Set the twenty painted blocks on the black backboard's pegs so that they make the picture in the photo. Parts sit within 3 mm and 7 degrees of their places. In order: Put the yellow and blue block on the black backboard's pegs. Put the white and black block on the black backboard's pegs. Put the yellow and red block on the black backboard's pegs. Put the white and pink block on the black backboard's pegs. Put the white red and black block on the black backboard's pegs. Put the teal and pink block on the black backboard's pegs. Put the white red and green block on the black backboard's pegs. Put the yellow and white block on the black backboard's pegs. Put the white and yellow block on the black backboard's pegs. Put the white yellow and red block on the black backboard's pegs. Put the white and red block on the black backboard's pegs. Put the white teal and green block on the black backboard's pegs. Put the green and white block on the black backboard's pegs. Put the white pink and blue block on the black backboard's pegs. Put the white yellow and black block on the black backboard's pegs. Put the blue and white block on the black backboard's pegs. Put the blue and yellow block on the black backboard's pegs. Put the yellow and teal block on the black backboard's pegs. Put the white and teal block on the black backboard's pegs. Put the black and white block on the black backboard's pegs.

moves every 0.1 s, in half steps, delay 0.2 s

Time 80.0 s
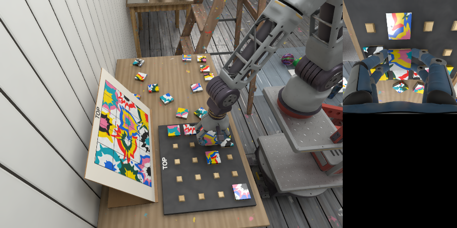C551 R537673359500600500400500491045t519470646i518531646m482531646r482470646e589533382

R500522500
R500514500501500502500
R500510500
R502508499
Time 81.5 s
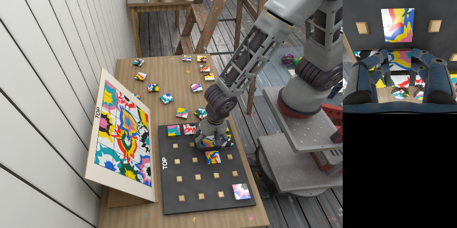C551 R537679359501600500400501491048t518468646i518532647m482532646r482470646e584536380

R501490502t500495500i500505500m500504500r500492501
R501478502t500495500i500505500m500506500r500490501
R502470506m500504500r500490501
R501468514i500502500r500495500
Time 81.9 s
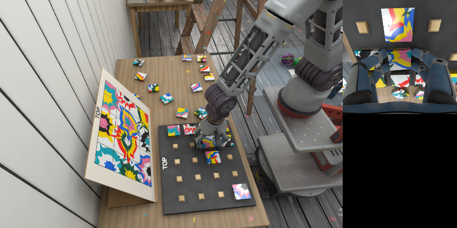C551 R537678359500600500400500491052t518466646i518534647m482534646r482468646e584536380

R503470535r500501500
R507474560
R510480589500502500500
R512486611
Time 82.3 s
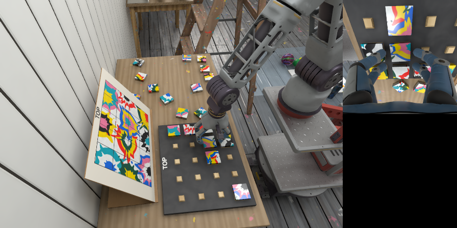C551 R537672363500600500400500491059t518462646i518537647m482538646r482460647e589532384

R514492628
R515494634
R515498636
R516500638502502499500
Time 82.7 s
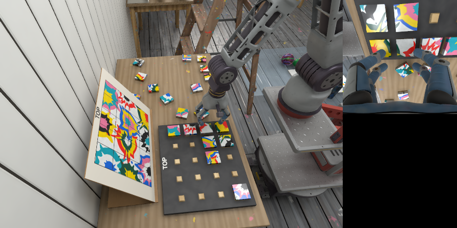C551 R540669384500600499400500492059t518462646i518538647m482538646r482462647e594528395

R514500639
R514500639
R514500637
R515500636
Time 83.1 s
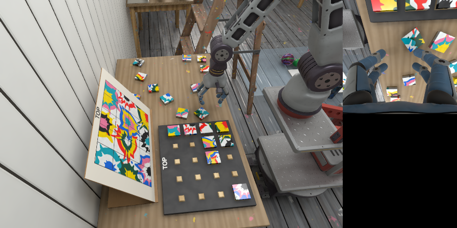C551 R543669412500600499400500493059t518462646i518538647m482538646r482462647e596527408

R515502634504502500500
R514506628
R510510612
R509510593
